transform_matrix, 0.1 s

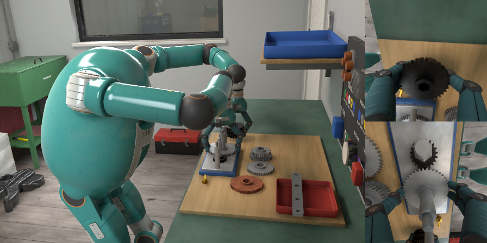R 400 16 52, -2 1 -100, -100 1 2, 86, tips 0 -52 145, 12 50 147, -12 51 147. L 425 200 34, -2 0 -100, 100 0 -2, 44, tips 0 33 145, 12 -27 146, -12 -29 146. Base. Camera 557 -1138 573, -23 91 -34, 97 23 -6
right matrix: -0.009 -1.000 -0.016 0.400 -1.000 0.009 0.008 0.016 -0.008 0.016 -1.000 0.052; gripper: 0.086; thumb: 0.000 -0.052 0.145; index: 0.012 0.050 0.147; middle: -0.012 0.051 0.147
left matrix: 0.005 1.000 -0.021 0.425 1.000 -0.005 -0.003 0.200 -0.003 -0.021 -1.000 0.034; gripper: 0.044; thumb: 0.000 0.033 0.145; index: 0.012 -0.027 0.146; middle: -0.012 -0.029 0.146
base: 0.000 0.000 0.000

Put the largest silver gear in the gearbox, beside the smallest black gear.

right matrix: -0.010 -1.000 -0.014 0.399 -1.000 0.010 0.009 0.016 -0.009 0.014 -1.000 0.052; gripper: 0.071; thumb: 0.000 -0.032 0.144; index: 0.012 0.035 0.147; middle: -0.012 0.035 0.147
left matrix: 0.004 1.000 -0.021 0.425 1.000 -0.004 -0.003 0.200 -0.003 -0.021 -1.000 0.037; gripper: 0.029; thumb: 0.000 0.001 0.133; index: 0.012 0.000 0.137; middle: -0.012 0.001 0.136
